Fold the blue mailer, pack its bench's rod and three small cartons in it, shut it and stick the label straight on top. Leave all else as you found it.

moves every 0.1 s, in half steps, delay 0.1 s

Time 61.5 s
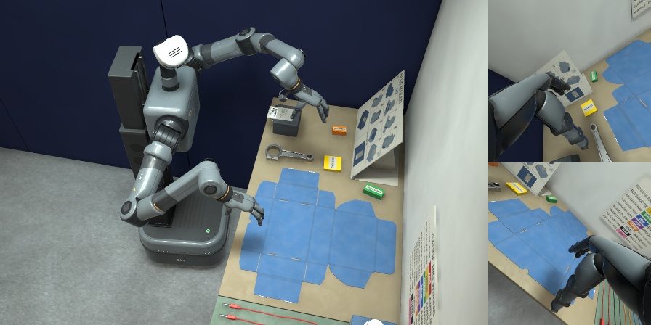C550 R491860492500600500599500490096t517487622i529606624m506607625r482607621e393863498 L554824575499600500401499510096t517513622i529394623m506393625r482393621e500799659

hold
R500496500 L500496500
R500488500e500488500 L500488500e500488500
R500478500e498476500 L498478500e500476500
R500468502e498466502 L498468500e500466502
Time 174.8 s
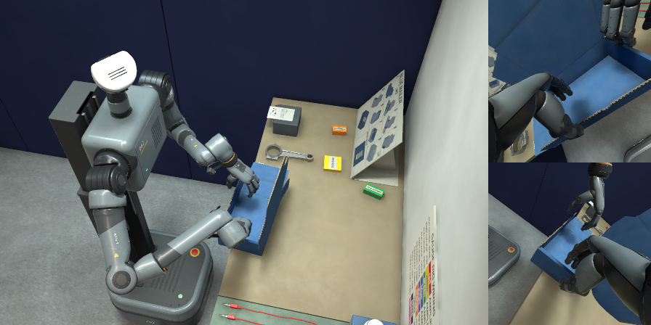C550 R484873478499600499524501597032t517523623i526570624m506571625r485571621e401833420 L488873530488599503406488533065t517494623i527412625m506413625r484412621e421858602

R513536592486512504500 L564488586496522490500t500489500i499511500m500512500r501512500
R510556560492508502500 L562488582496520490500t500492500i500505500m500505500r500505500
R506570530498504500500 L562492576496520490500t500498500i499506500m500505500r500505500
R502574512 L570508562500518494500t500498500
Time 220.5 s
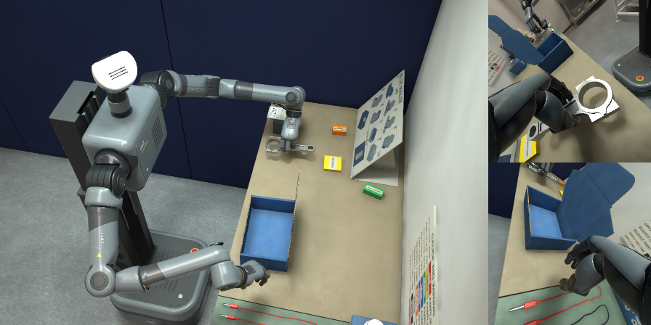C550 R494867431500600500576500565032t517523623i526571625m506571625r485571621e389824412 L535885593500600500522500598027t517476623i525432624m506433625r487458557e458828626

hold
hold
L486478460500486500500
L472462420500470500500
L463454402500464500500
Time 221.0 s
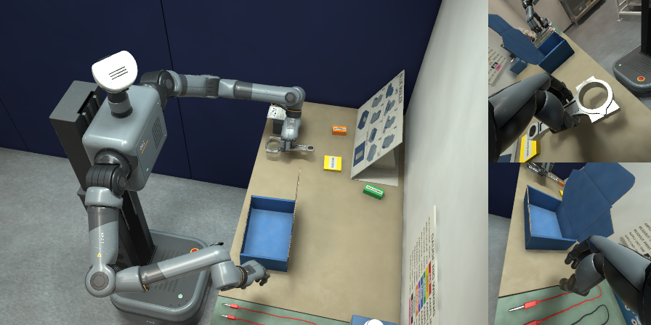C550 R494867431500600500576500565032t517523623i526571625m506571625r485571621e389824412 L534883590500600500518500598027t517476623i525433624m506433625r487458556e456829627

L463456404498464500500
L467460408498464500500
L468466414498464500500
L468470418498464500500
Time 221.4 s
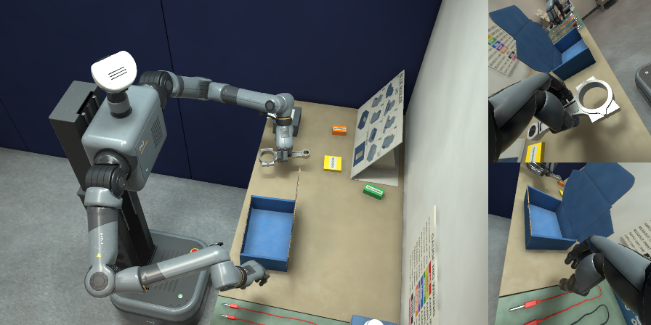C550 R494867431500600500576500565032t517523623i526571625m506571625r485571621e389824412 L527875569500600501491499600027t517476623i525433624m506433625r487458556e448834629

L468476422498464502500
L470476424498464500500
L470478428500462500500
L470480430500462500500e490532466
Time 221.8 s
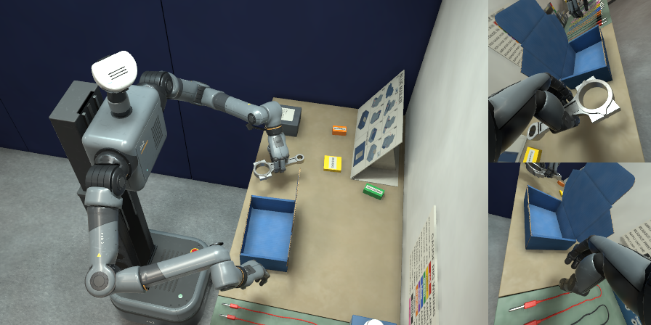C550 R494867431500600500576500565032t517523623i526571625m506571625r485571621e389824412 L521870552500600500465500594027t517476623i525433624m506433625r487458556e445838627

L472482430498464500500
L474484426498464500500
L478484420498462500500
L482488414498462500500
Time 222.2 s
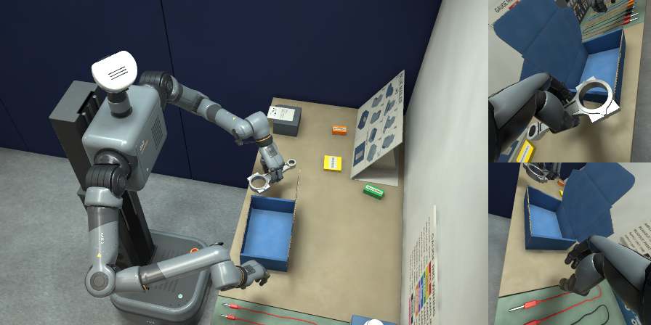C550 R494867431500600500576500565032t517523623i526571625m506571625r485571621e389824412 L515867537500600500440500580027t517476623i525433624m506433625r487458556e443845618

L487490408500464500500
L495496400500466500500
L501500394498468500500
L507506392498470500500
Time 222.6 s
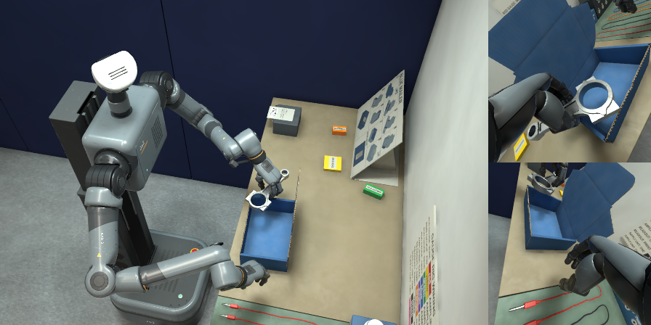C550 R494867431500600500576500565032t517523623i526571625m506571625r485571621e389824412 L513866517500600500421500561027t517476623i525433624m506433625r487458556e448850602

L511508394500472500500
L513508394500472500500e544476416
L511508402500476500500e558458434
L508502440498484498500e542468462
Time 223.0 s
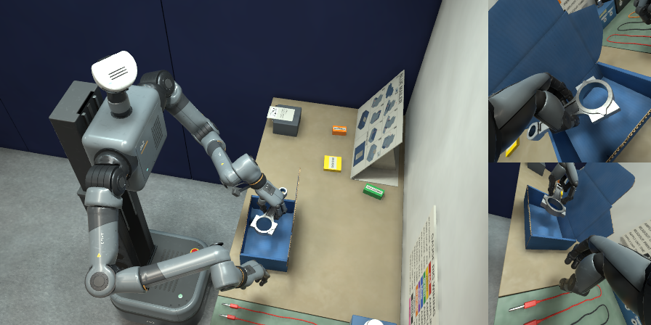C550 R494867431500600500576500565032t517523623i526571625m506571625r485571621e389824412 L515868494499600500409499542027t517476623i525433624m506433625r487458556e455848581

L504498480
hold
hold
hold
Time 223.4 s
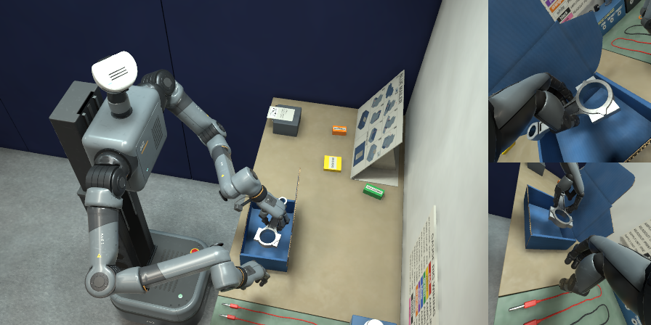C550 R494867431500600500576500565032t517523623i526571625m506571625r485571621e389824412 L516869486500600500407500535027t517476623i525433624m506433625r487458556e460844576

hold
L500498502
hold
hold
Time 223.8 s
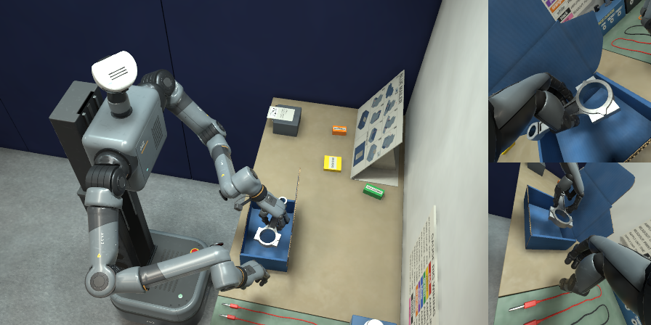C550 R494867431500600500576500565032t517523623i526571625m506571625r485571621e389824412 L516869486500600500407500536027t517476623i525433624m506433625r487458556e460845576

L500496502
hold
hold
L496520500e504498510
